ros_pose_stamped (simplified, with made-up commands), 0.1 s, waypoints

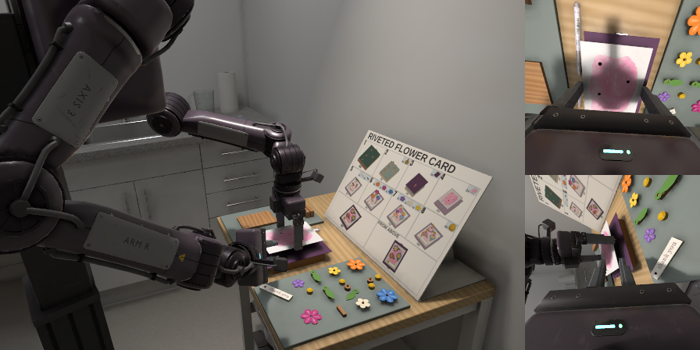R 294 -172 97, 83 36 -43, -29 -37 -88, 24. L 407 -98 63, 0 1 -100, -31 -95 -1, 106. Base. Camera -127 -729 567, 55 75 -37, 79 -61 -6
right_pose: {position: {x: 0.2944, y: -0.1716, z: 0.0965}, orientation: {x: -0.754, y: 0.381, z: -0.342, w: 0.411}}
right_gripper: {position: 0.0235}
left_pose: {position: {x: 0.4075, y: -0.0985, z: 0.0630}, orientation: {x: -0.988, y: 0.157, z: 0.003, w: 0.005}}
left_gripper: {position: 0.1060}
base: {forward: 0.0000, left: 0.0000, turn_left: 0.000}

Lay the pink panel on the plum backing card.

right_pose: {position: {x: 0.3044, y: -0.1908, z: 0.0983}, orientation: {x: -0.824, y: 0.342, z: -0.285, w: 0.350}}
left_pose: {position: {x: 0.4056, y: -0.1082, z: 0.0561}, orientation: {x: -0.988, y: 0.157, z: -0.001, w: -0.002}}
left_gripper: {position: 0.0963}
base: {forward: 0.0004, left: 0.0001, turn_left: 0.001}
